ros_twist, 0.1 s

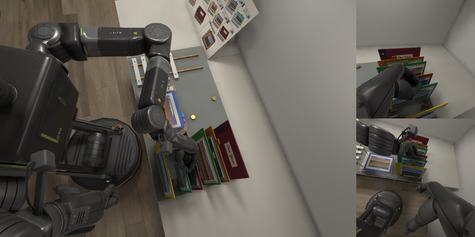R 251 -190 1104, -43 22 -88, 90 -1 -44, 96, tips 15 -12 123, 23 106 124, 6 106 125, -10 40 66, -22 39 60. L 507 -109 974, 14 -66 -74, -93 -34 13, 0, tips 15 -42 124, 23 -54 125, 6 -54 125, -10 -40 63, -21 -39 57. Base. Camera 426 -155 1592, 6 33 -94, 99 8 9

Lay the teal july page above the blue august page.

right_twist: {linear: {x: 0.000, y: 0.000, z: 0.000}, angular: {x: 0.00, y: 0.00, z: 0.00}}
right_gripper: {position: 0.096}
right_thumb: {thumb_x: 0.000, thumb_y: 0.000, thumb_z: 0.000}
right_index: {index_x: 0.000, index_y: 0.000, index_z: 0.000}
right_middle: {middle_x: 0.000, middle_y: 0.000, middle_z: 0.000}
right_ring: {ring_x: 0.000, ring_y: 0.000, ring_z: 0.000}
right_little: {little_x: 0.000, little_y: 0.000, little_z: 0.000}
left_twist: {linear: {x: 0.005, y: 0.006, z: 0.045}, angular: {x: 0.00, y: 0.00, z: 0.00}}
left_gripper: {position: 0.000}
left_thumb: {thumb_x: 0.000, thumb_y: 0.000, thumb_z: 0.000}
left_index: {index_x: -0.003, index_y: 0.012, index_z: -0.002}
left_middle: {middle_x: 0.000, middle_y: 0.011, middle_z: -0.005}
left_ring: {ring_x: 0.000, ring_y: 0.001, ring_z: -0.009}
left_little: {little_x: 0.000, little_y: 0.000, little_z: 0.000}
cmd_vel: {linear: {x: 0.000, y: 0.000}, angular: {z: 0.00}}
